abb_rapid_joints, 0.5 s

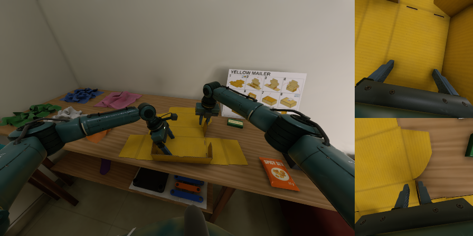R joints 82 6 -79 43 74 -83 34, 641 -76 50, 15 3 -99, 5 -100 -3, 24. L joints 73 38 -82 93 92 -67 -37, 488 85 18, 2 -43 -90, -100 -4 0, 100. Torso joints 296. Base. Camera 113 10 459, 80 9 -59, 11 -99 0
T_ROB_R: MoveAbsJ [82.0,6.4,-78.8,43.5,73.5,-83.3,33.8], vmax, fine, tool0;
T_ROB_R: g_MoveTo 24.0;
T_ROB_L: MoveAbsJ [73.3,38.3,-82.3,93.3,91.7,-67.1,-36.6], vmax, fine, tool0;
T_ROB_L: g_MoveTo 100.2;
Set_torso [295.5];
Set_base [0.0,0.0,0.0];

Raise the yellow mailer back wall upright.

T_ROB_R: MoveAbsJ [82.2,5.2,-79.0,40.3,73.3,-83.2,32.1], vmax, fine, tool0;
T_ROB_L: MoveAbsJ [72.0,37.7,-83.4,92.5,90.3,-65.9,-36.8], vmax, fine, tool0;
T_ROB_L: g_MoveTo 100.3;
Set_torso [294.5];
Set_base [-0.1,-0.1,0.0];
